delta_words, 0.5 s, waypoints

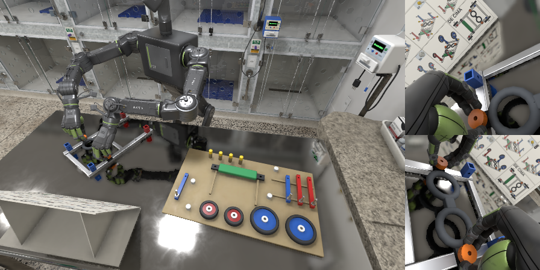R -561 682 705, 1 100 -5, 19 -5 -98, 20, tips 14 29 124, 24 63 125, 7 64 125, -9 40 62, -21 39 57. L -409 681 590, -1 100 -4, 39 4 92, 21, tips 16 -28 124, 24 -64 125, 6 -64 124, -10 -40 62, -21 -40 56. Base. Camera 725, 1 69 73, 100 -1 0

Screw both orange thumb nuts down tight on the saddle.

R right 2 away 1 cw 46 close 15t502512497i499493498m499492497r499501495l500501496 L near 2 cw 46 tipleft 1 close 16t499485496i499508498m500505498r500499494l500499496 B500500500
